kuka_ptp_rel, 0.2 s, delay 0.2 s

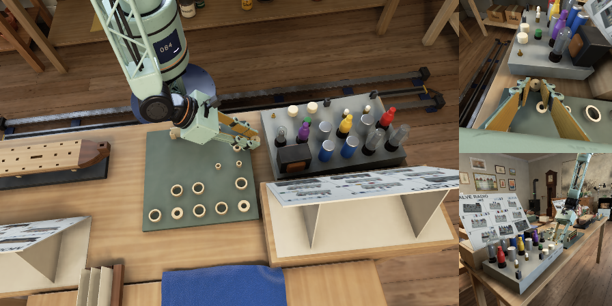R joints 28 46 122 88 44 -162, 744 -110 34, 44 56 -71, 79 -62 0, 31. Torso joints 11. Base. Camera 1109 -458 880, -39 27 -88, 68 73 -8

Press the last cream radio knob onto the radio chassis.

PTP_REL {A1 0.28, A2 -1.71, A3 -2.73, A4 -8.46, A5 1.59, A6 8.59}
GRIP(0.0)
